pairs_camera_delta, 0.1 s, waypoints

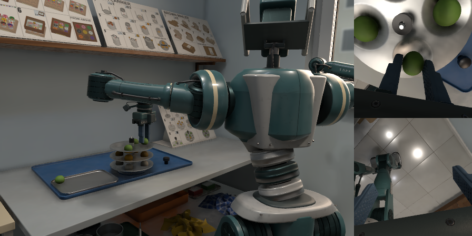R 599 -21 1200, -2 99 15, 97 -2 26, 110. L -140 91 1174, -2 99 15, 49 -12 87, 30. Base. Camera 419, 2 -99 -15

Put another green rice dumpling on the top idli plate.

R: position x=+0 y=+0 z=+0 | L: position x=+0 y=+2 z=+0 rotation rx=+0.4 ry=-0.2 rz=-0.1 grip=-1 | base forward=+0 left=+0 turn_left=+0.0
